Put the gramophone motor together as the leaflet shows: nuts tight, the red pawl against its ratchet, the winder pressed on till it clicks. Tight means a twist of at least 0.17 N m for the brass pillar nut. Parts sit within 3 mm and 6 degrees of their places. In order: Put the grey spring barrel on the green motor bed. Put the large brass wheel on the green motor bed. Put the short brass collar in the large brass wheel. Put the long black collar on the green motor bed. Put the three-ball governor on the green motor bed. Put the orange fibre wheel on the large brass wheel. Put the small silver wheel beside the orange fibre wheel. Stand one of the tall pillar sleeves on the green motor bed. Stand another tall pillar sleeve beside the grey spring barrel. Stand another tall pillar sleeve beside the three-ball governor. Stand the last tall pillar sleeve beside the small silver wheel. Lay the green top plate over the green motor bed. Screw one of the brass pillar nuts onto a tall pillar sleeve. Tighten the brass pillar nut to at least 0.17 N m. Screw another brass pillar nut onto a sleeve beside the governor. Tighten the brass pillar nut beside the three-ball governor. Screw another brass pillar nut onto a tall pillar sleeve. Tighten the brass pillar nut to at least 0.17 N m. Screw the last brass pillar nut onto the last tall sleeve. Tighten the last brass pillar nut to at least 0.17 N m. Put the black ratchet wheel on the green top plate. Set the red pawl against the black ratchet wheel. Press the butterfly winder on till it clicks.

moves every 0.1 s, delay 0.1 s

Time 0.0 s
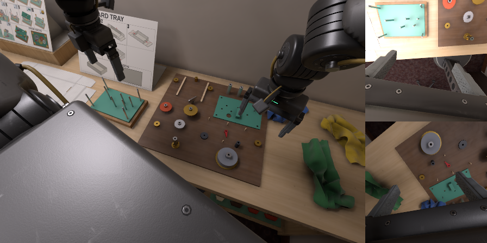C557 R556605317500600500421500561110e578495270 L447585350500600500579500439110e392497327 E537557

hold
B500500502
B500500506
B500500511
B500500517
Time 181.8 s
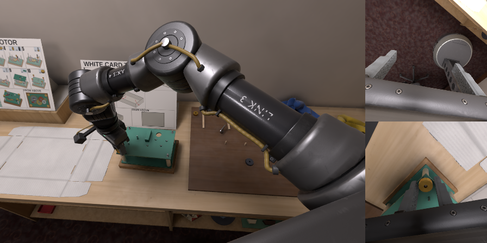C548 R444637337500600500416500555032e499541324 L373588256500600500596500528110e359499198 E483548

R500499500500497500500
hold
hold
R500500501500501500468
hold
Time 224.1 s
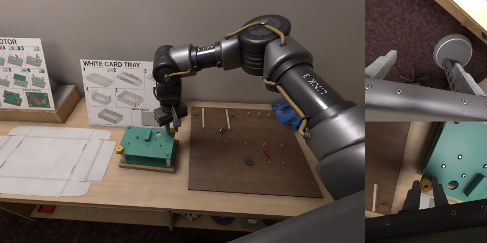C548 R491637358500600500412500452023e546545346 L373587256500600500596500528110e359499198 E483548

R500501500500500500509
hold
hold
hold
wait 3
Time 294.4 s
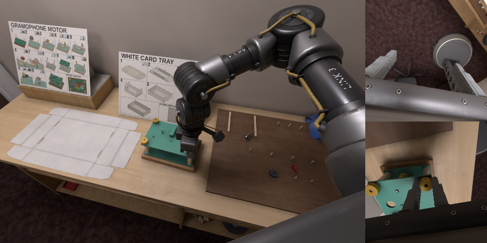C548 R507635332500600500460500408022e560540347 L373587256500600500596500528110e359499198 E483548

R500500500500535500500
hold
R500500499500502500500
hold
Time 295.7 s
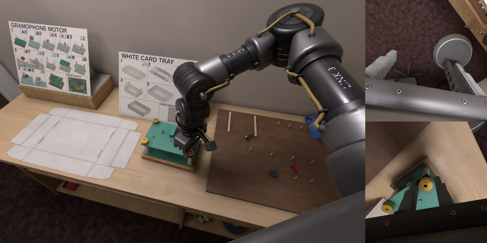C548 R507635332500600500451500413032e560540347 L373587256500600500596500528110e359499198 E483548

R500500500500439500500
R500499500500439500500
R500500500500439500500e497493499
R500500500500439500500
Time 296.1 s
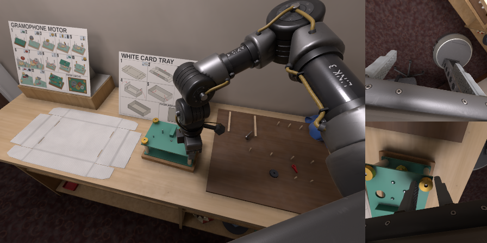C548 R508635332500600500534500406032e559537346 L373587256500600500596500528110e359499198 E483548

R500500500500440500500
R500499500500439500500e498494499
R500500500500440500500
R501500500500439500500
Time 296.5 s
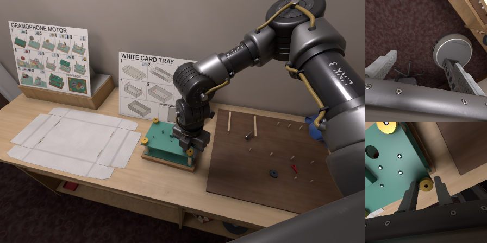C548 R507635332500600500594500465032e558535346 L373587256500600500596500528110e359499198 E483548

R501500500500440500500e497492498
R500500500500440500500
R500500500500439500500
R500500499500439500500
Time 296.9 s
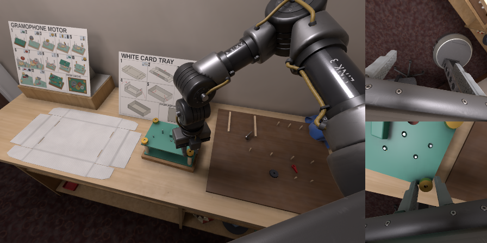C548 R507635332500600500588500547032e557532345 L373587256500600500596500528110e359499198 E483548

R501500500500439500500e497492498
R501500500500440500500
R500499500500440500500
R500499499500439500500
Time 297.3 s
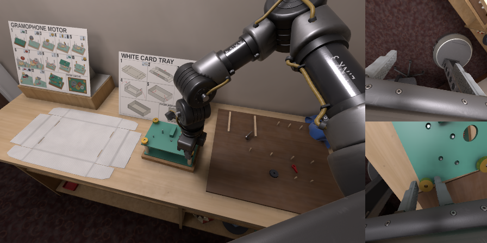C548 R508635332500600500522500598032e556530345 L373587256500600500596500528110e359499198 E483548

R500500500500439500500e499494499
R500500500500439500500
R500500500500439500500
R500500500499439500500e496493498
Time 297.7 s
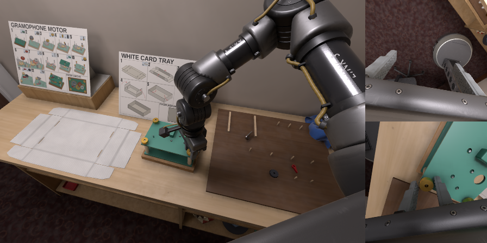C548 R508635332500600500440499580032e555528344 L373587256500600500596500528110e359499198 E483548

R500500500499439500500
R500500500500440500500
R501500500500452500500
R501499500500475500500
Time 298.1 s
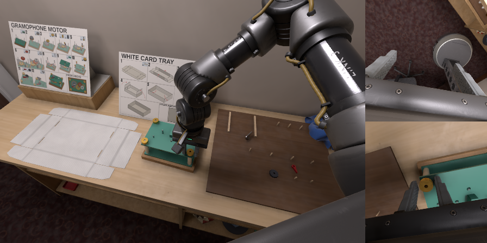C548 R508636332500600500400500508032e553526344 L373587256500600500596500528110e359499198 E483548

hold
R500500500500499500500
hold
hold
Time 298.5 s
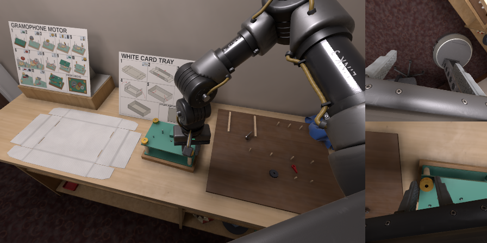C548 R508635332500600500400500495032e553526344 L373587256500600500596500528110e359499198 E483548

R500500499500500500486
hold
hold
hold
hold
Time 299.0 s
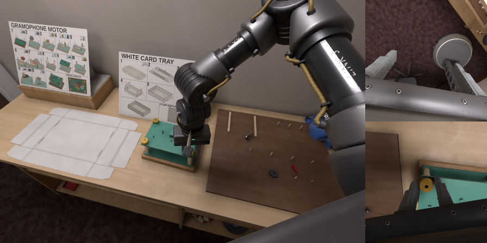C548 R508635332500600500400500495032e553526344 L373587256500600500596500528110e359499198 E483548

hold
hold
hold
R501500500500504500494
R501500500500524500500e501500500
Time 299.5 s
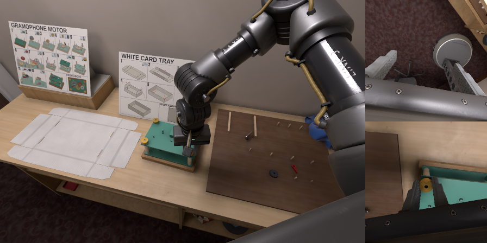C548 R508635332500600500400500495023e553526344 L373587256500600500596500528110e359499198 E483548

R501500500500546500500
R501500500500558500500
R501500500500560500500e504506502
R501500500500561500500
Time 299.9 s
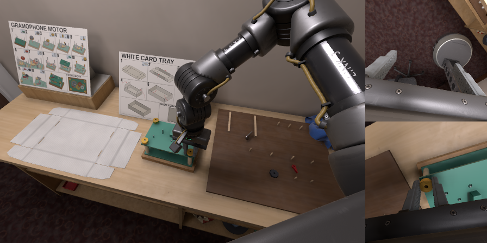C548 R508635332500600500416500555023e555527344 L373587256500600500596500528110e360499198 E483548

R501500500500561499500
R502500500500560499500e504505502
R502500500500561500500
R502500500500560500500e503504501
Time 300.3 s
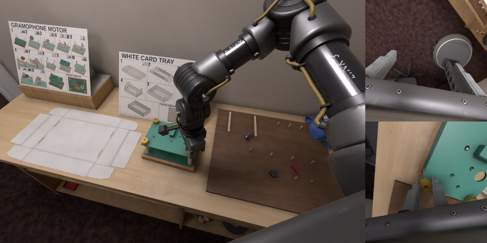C548 R507635332500600500487500599023e556530345 L373587256500600500596500528110e360499198 E483548

R502500499500560500500
R502500499500560500500
R502500499499560500500
R502500499499560499500e501505501
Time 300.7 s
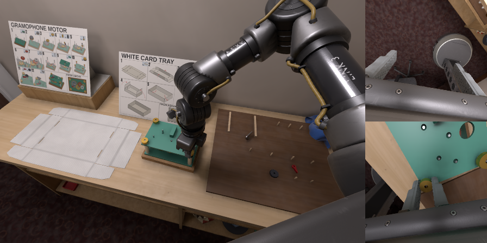C548 R508635332499600500567500575023e558532345 L373587256500600500596500528110e360499198 E483548

R501500498499560499500
R501500498499561500500
R501500498500561500500e502505501
R501500498499561499500
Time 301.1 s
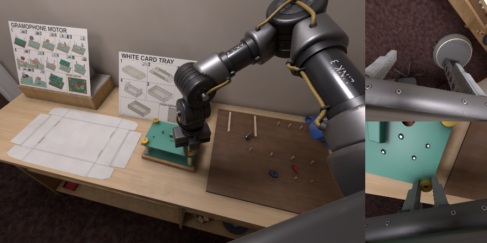C548 R508635332500600500600500499023e558535346 L373587256500600500596500528110e359499198 E483548

R501500498499561500500
R500500498499561500500
R500500498499560500500e500504500
R500500498499560500500
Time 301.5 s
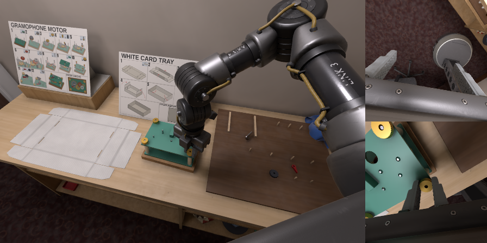C548 R508636332500600500565500424023e559537346 L373587256500600500596500528110e359499198 E483548

R500500499499560500500
R500500499499560500500
R500500499499561500500e500505500
R500500499499561500500
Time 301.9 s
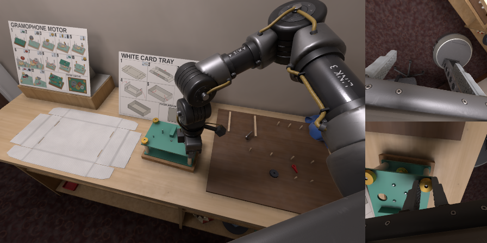C548 R508635332500600500485500401023e560539347 L373587256500600500596500528110e359499198 E483548

R500500499499557500500
R500500500499537500500
hold
R500500500
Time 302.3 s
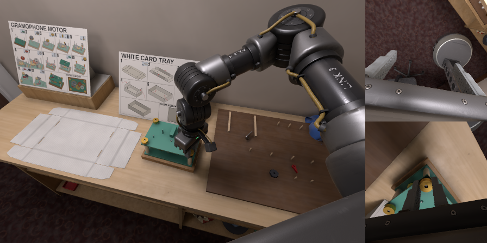C548 R508635332500600499429500430023e561541347 L373587256500600500596500528110e359499198 E483548

R500500500500500500500
hold
hold
R500500500500500500510
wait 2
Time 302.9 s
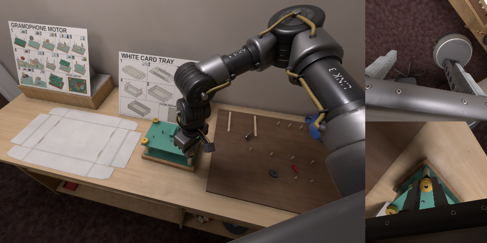C548 R508635332500600499428500430028e561541347 L373587256500600500596500528110e359499198 E483548

hold
R500500500500487500500
R500500500500465500500e499495500
R500500500500448500500
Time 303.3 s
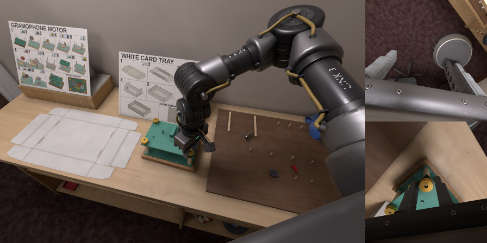C548 R508636332500600499438499422033e560540347 L373587256500600500596500528110e359499198 E483548

R500500500500440500500
R500500499500439500500e496493499
R500500500500440500500
R501500500500440500500
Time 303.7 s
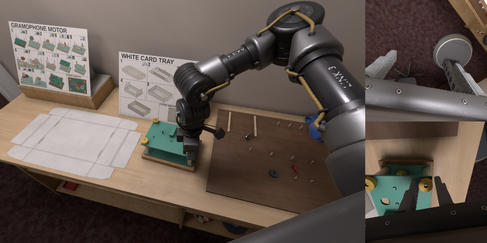C548 R508636332501600500516499401033e559538347 L373587256500600500596500528110e359499198 E483548

R500500500500439500500e497493499
R501500500500439500500
R500499500500440500500
R500499500500439500500e498493499
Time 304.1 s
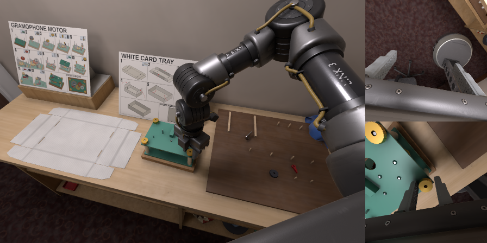C548 R508636332501600500585499447033e558536346 L373587256500600500596500528110e359499198 E483548

R500500500500439500500
R500500500500440500500
R500500500500440501500e498492498
R501500500500440501500
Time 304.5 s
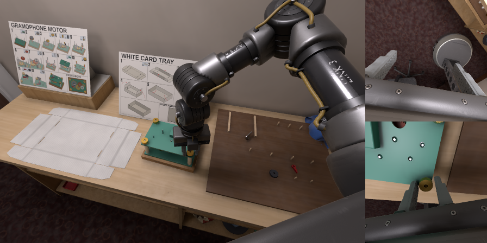C548 R508636332501600500596499529033e557533346 L373587256500600500596500528110e359499198 E483548

R500499500500440500500
R500500499500439500500
R500500500500439500500
R500500500500440500500e496493498
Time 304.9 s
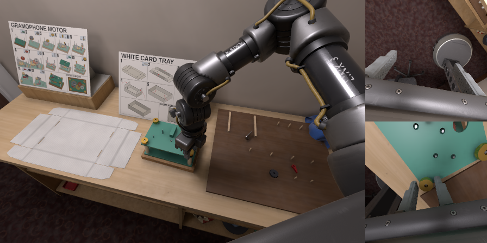C548 R508636332500600500540500591033e556531345 L373587256500600500596500528110e359499198 E483548

R500500500500440500500
R500500500500440500500
R501500500500439500500
R500499500500439500500e497492498
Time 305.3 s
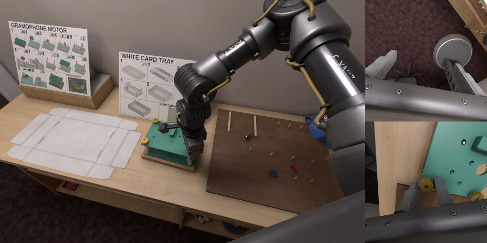C548 R508636332500600500458500591033e555529345 L373587256500600500596500528110e359499198 E483548

R500499500500440500500
R500500500500440500500
R500500500499440500500e496494498
R500500500500452500500
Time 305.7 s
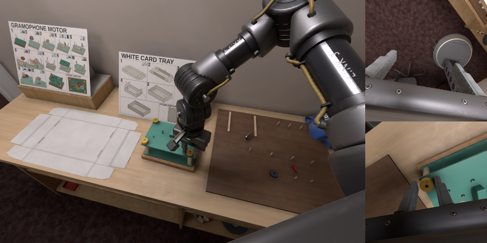C548 R508636332500600500404500528033e553526344 L373587256500600500596500528110e359499198 E483548

R500500500500475500500
hold
hold
R501500500500500500500
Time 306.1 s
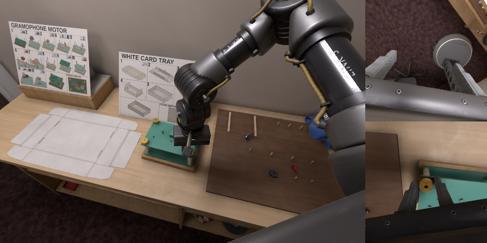C548 R508636332500600500400500495033e553526344 L373587256500600500596500528110e359499198 E483548

hold
hold
R500500500500500500485
hold
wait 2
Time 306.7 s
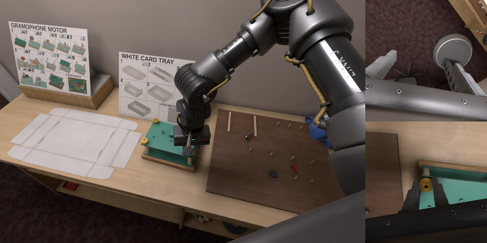C548 R508636332500600500400500495023e553526344 L373587256500600500596500528110e359499198 E483548

R501499500500504500500
R501500500500524500494
R501500500500546500500
R501500500500558499500e501504501
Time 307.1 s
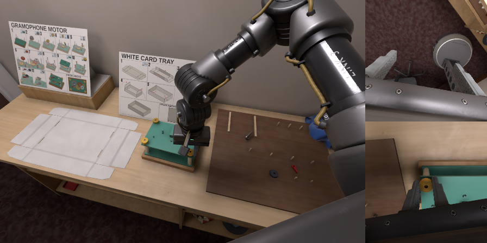C548 R508636332500600500404500527023e554527344 L373587256500600500596500528110e359499198 E483548

R501500500500559499500
R501500500500559500500
R501500500500561500500
R501500500500560500500e502504501
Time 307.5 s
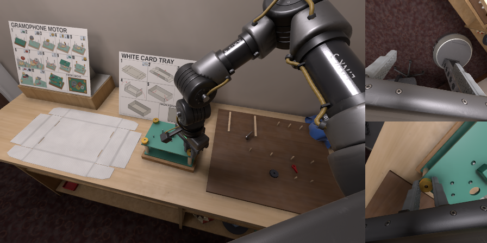C548 R508636332500600500457500590023e555529345 L373587256500600500596500528110e360499198 E483548

R501500500500560500500
R501500499500560500500
R501500499500561500500
R501500499499561500500e503505501
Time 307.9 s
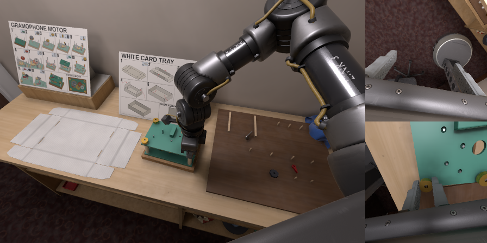C548 R508636332500600500540500592023e557532345 L373587256500600500596500528110e360499198 E483548

R501500499499560500500
R501500499499560499500
R501500499499560499500
R501500499500561500500e502505501
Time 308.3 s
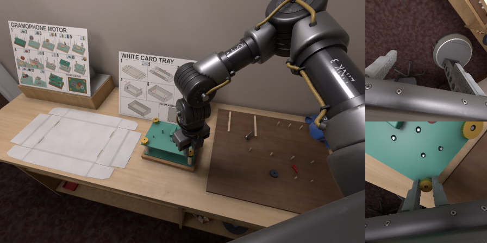C548 R508636332500600499595500531023e558534346 L373587256500600500596500528110e360499198 E483548

R501500499500561500500
R501500499500560500500
R501500499499560500500e503506501
R501500499499560500500
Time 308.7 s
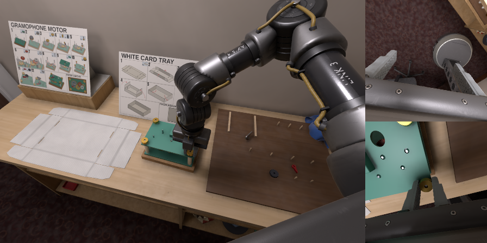C548 R508636332500600500586500449023e559536346 L373587256500600500596500528110e360499198 E483548

R500500499499561500500
R500500499500561499500e500505501
R500500499500560499500
R500500499499560500500
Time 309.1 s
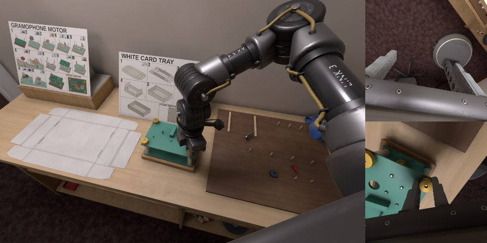C548 R508636332500600500517500401023e559539347 L373587256500600500596500528110e359499198 E483548

R500500499499560500500e504505501
R500500499499560500500
R500500499500556500500
R500500499500537500500
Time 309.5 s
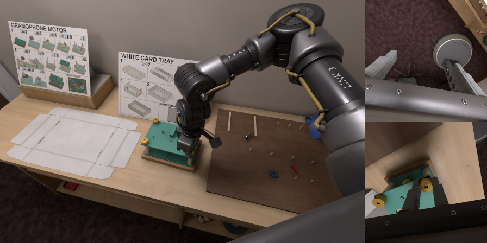C548 R508636332500600500439500421023e561541347 L373587256500600500596500528110e359499198 E483548

hold
hold
hold
R500500500500500500510
R500500500500500500509
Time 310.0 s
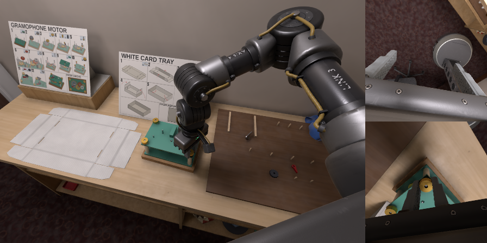C548 R508636332500600500429500430023e561542347 L373587256500600500596500528110e359499198 E483548

hold
hold
R500500500500487500500
R500500500500465500500e497494499
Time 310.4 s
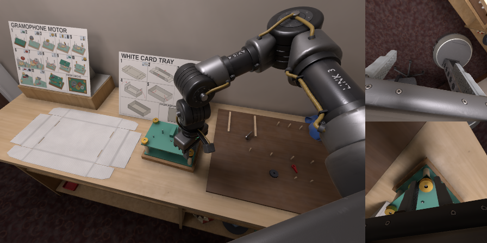C548 R508636332500600500433500426032e561542347 L373587256500600500596500528110e359499198 E483548

R501500500500447500500
R501499500500441500500
R500500499500439500500e496493499
R500500500500439500500
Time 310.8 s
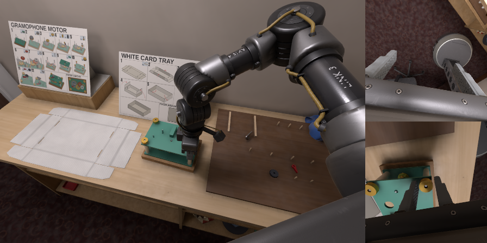C548 R508636332500600500506500400032e560539347 L373587256500600500596500528110e359499198 E483548

R500500500500440500500
R500500500500440500500
R501500500500440500500e495493498
R501500500500440500500
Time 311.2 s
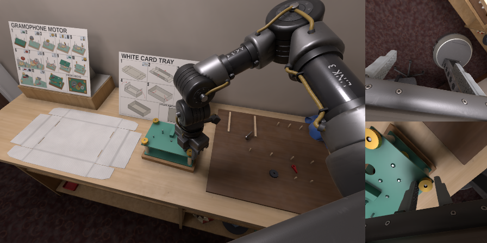C548 R508636332500600500579500438032e558537346 L373587256500600500596500528110e359499198 E483548

R500499500500439500500
R500499500500439500500
R500500500500440500500e498492499
R500500500500440500500
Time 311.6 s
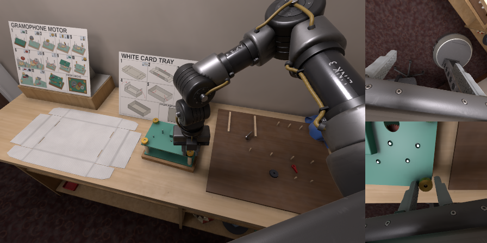C548 R508636332500600500598500520032e557534346 L373587256500600500596500528110e359499198 E483548

R500500500500440500500
R500500500500440501500
R500500500500440501500e498493498
R501500500500440500500
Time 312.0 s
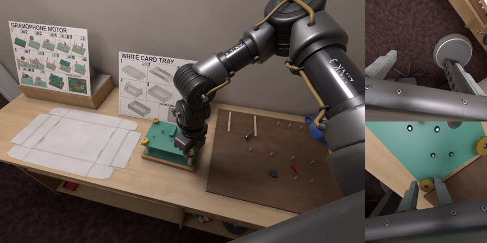C548 R508636332500600500550500586032e557532345 L373587256500600500596500528110e359499198 E483548

R500499500500439500500
R500499500500439500500
R500500500500440500500e496492498
R500500500500440500500
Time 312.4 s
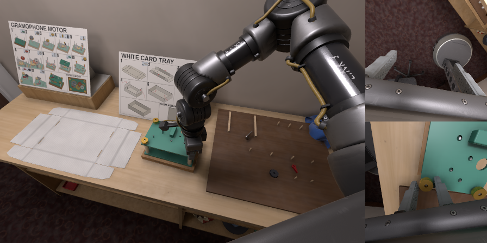C548 R508636332500600500467500594032e555529345 L373587256500600500596500528110e359499198 E483548

R500500500500440500500
R500500500500439500500
R501500500500440500500e496493498
R500500500500440500500
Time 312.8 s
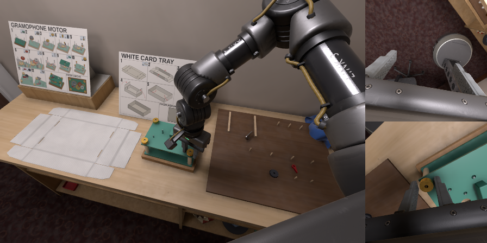C548 R508636332500600500407500537032e554527344 L373587256500600500596500528110e359499198 E483548

R500500500500452500500
R500500500500475500500
R500499500500493500500
hold
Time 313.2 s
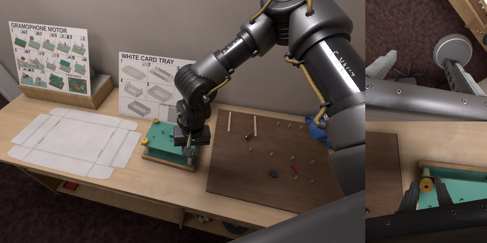C548 R508636332500600500400500495032e553526344 L373587256500600500596500528110e359499198 E483548

hold
R500500500500500500486
hold
hold
hold
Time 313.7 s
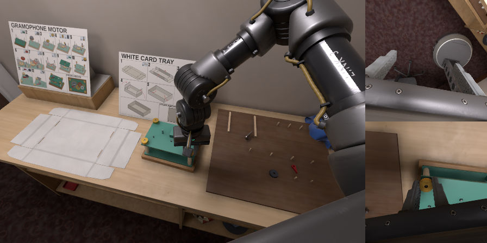C548 R508636332500600500400500495023e553526344 L373587256500600500596500528110e359499198 E483548

R501500500500504500500
R501500500500524500495
R501500500500546500500e502504501
R501500500499558500500
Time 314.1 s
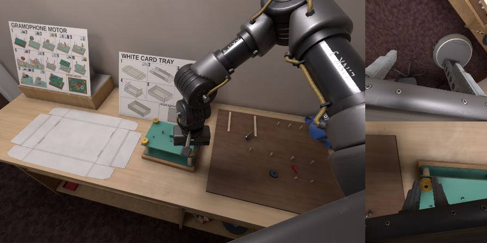C548 R508636332500600500401500516023e554527344 L373587256500600500596500528110e359499198 E483548

R501500500499560500500
R501500500500560500500e502506501
R501500500500561499500
R501500500500560499500
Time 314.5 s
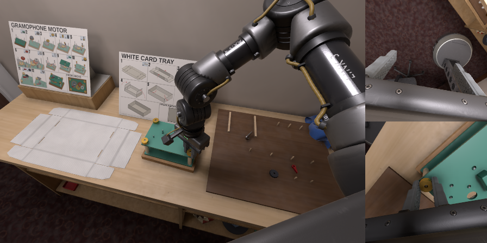C548 R508636332499600500447500585023e555529345 L373587256500600500596500528110e359499198 E483548

R501500499500561499500
R501500499500561500500e502505501
R501500499500560500500
R501500499500560500500
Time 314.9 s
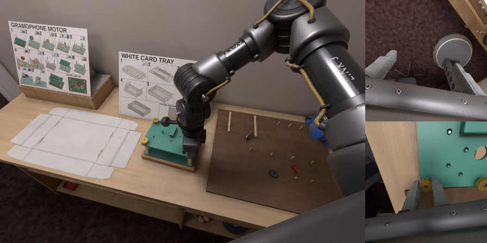C548 R507636332500600500529500596023e556531345 L373587256500600500596500528110e359499198 E483548

R501500499499561500500e503505501
R501501499499560500500
R501501499499560500500
R501501499499560499500
